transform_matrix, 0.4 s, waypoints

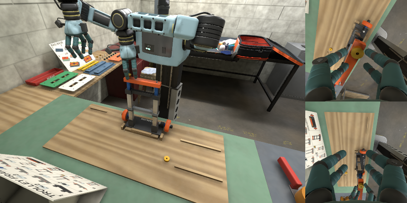R 463 -189 440, -2 0 -100, -97 -22 1, 40, tips 18 -28 131, 19 28 131, -19 28 131, -19 -28 131. L 386 20 363, -5 7 -100, -81 -58 0, 36, tips 18 26 131, 19 -26 132, -19 -25 131, -19 25 131. Base. Camera 876 408 652, -71 -39 -58, -50 86 3
right matrix: 0.225 -0.974 -0.015 0.463 -0.974 -0.225 0.002 -0.189 -0.006 0.014 -1.000 0.440; gripper: 0.040; thumb: 0.018 -0.028 0.131; index: 0.019 0.028 0.131; middle: -0.019 0.028 0.131; ring: -0.019 -0.028 0.131
left matrix: 0.582 -0.811 -0.049 0.386 -0.809 -0.584 0.067 0.020 -0.083 0.000 -0.997 0.363; gripper: 0.036; thumb: 0.018 0.026 0.131; index: 0.019 -0.026 0.132; middle: -0.019 -0.025 0.131; ring: -0.019 0.025 0.131
base: 0.000 0.000 0.000

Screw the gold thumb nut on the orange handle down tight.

right matrix: 0.217 -0.976 -0.020 0.463 -0.976 -0.217 0.007 -0.189 -0.011 0.018 -1.000 0.440; middle: -0.019 0.029 0.131
left matrix: 0.992 0.096 -0.085 0.378 0.096 -0.995 -0.007 0.006 -0.085 -0.001 -0.996 0.363; middle: -0.019 -0.024 0.131
base: 0.001 0.000 0.000
